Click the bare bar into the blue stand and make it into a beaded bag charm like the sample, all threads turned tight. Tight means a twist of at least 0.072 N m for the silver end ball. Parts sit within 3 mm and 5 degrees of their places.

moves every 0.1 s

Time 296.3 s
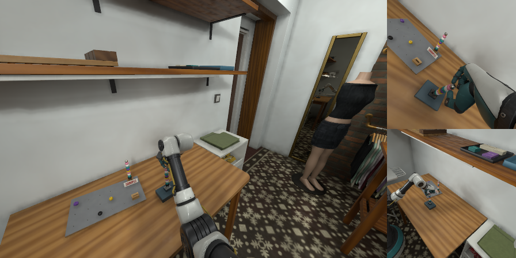C524 R470621384500600500425500566009t517529607i518564607m506543571r490541562l478540556e509614306

Rr500501503l500500502
R500498499500500500500r500500502
Rr500500502l500500501
Rl501500501
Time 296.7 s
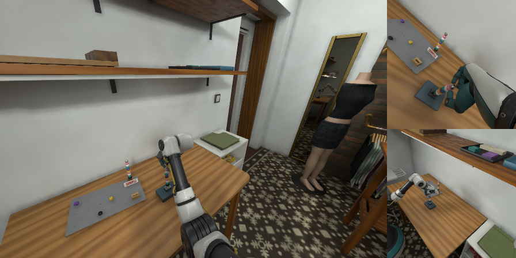C524 R471621384500600500425500566010t517529607i518564607m506543574r490541565l478540559e510614306

R500498499r500499501
Rr500499501
R500498499l500499501
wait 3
Rt500505499i500496500
R499498499
Ri500496500
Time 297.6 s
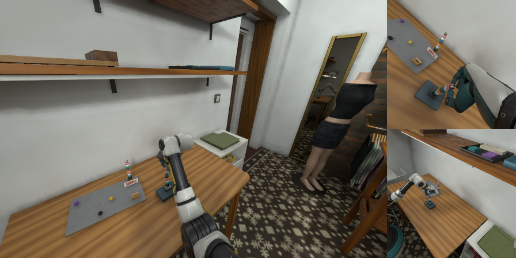C524 R471621385500600500425500566005t517532606i518562608m506543574r490540566l478539560e510614306

R499498499500499500500t500499500i500495500
Rt500497500
Ri501495500
Rt501507497i501495497m500500499r500500499l501500499
